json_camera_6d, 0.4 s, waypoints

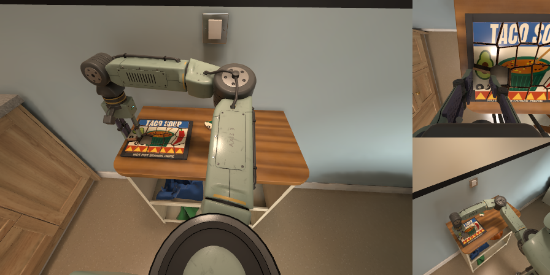R -288 -21 604, 0 67 74, 100 4 -3, 34. Base. Camera 1341, 0 -66 -75
{"arm": {"position": [-0.288, -0.021, 0.604], "rotation": [0.055, -0.740, 0.671, 0.998, 0.043, -0.034], "gripper": 0.034}, "base": [0.000, 0.000, 0.000]}

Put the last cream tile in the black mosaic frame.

{"arm": {"position": [-0.287, -0.020, 0.605], "rotation": [0.054, -0.740, 0.670, 0.999, 0.043, -0.032], "gripper": 0.029}, "base": [0.000, 0.000, 0.000]}
